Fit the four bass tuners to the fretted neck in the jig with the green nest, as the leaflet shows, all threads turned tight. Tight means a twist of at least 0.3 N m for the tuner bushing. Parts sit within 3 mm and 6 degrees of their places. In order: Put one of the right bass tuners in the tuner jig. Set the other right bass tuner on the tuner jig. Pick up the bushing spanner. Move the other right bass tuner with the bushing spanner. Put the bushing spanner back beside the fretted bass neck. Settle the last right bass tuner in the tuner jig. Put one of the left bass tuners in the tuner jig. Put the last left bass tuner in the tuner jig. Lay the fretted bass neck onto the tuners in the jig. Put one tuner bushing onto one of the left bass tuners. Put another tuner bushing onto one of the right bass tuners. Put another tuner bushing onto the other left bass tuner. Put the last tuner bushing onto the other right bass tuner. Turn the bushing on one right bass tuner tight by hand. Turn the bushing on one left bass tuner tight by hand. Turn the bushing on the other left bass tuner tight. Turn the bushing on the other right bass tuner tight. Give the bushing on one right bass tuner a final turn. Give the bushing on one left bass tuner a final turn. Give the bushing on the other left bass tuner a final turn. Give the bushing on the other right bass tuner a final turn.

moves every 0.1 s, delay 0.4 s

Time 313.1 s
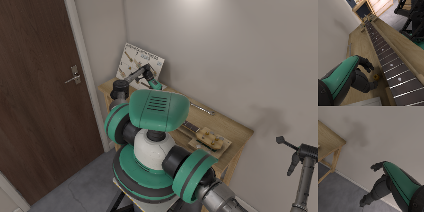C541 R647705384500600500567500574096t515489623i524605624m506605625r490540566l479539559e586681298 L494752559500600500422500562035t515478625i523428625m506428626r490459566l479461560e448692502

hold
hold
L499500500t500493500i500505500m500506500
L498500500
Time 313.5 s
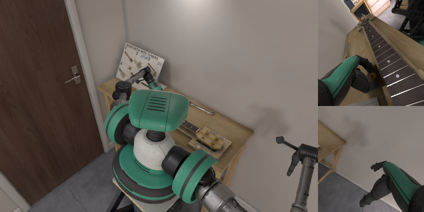C541 R647705384500600500567500574096t515489623i524605624m506605625r490540566l479539559e586681298 L494755559500600500422500563035t515478625i523428625m506428626r490459566l479461560e449693501

Lm500506500
Lt500494500i500505500m500506500
Lt500495500i500505500m500506500
Lt500495500i500505500m500506500
Lt500494500i500505500m500506500
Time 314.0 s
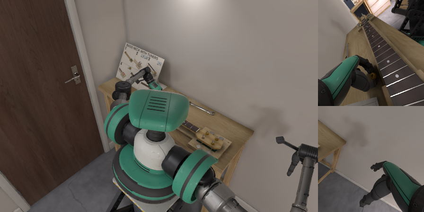C541 R647705384500600500567500574096t515489623i524605624m506605625r490540566l479539559e586681298 L494755559500600500422500562023t515472625i523433625m506434626r490459566l479461560e449693501

Lt500499499i500505500m500501499
Li500505500
Lt500493498i500502499m500505498
Lt501484496i499504498m500508497r500500498l500500498
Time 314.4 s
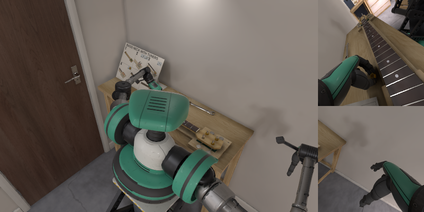C541 R647705384500600500567500574096t515489623i524605624m506605625r490540566l479539559e586681298 L494755559500600500422500563014t515468625i523438625m506439626r490459566l479461560e449693501

Lt502480494i499505497m500510497r500500497l501500497
Li499506498
Lm499510496r500500497l501499497
Lr500500497
